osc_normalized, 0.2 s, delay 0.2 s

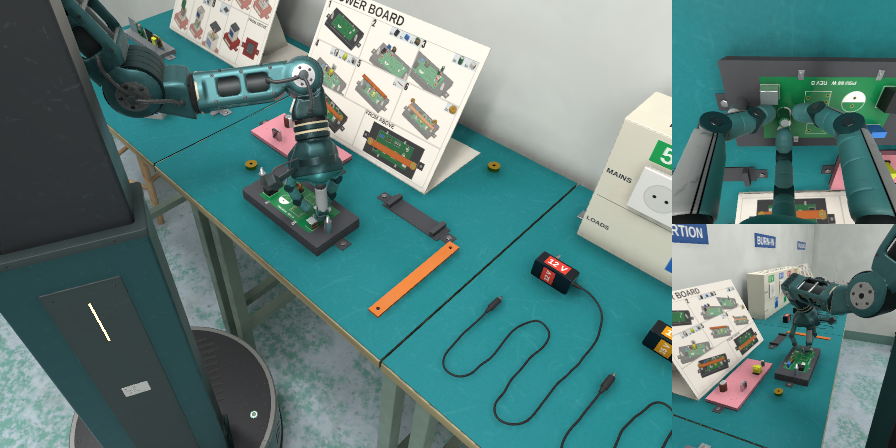R -56 -401 47, 3 0 -100, 100 -9 3, 21, tips 0 -19 153, 16 9 153, -16 9 152. Base. Camera -781 -198 754, 67 -22 -71, -33 -94 -2

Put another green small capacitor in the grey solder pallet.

[0.064, -0.023, 0.138, -0.248, 0.009, -0.407, 0.71, 0.000, 0.000, 0.000, 0.000, 0.000, 0.000, 0.000, 0.000, 0.000, 0.000, 0.000, 0.000]
